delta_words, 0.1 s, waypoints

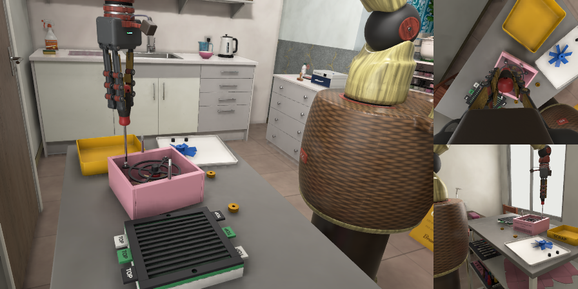R -210 188 714, 0 100 -1, 43 1 90, 29. Camera 434, 3 37 93, 100 -7 0

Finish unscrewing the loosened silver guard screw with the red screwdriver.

R right 10 up 20 cw 17 tipright 1 close 9
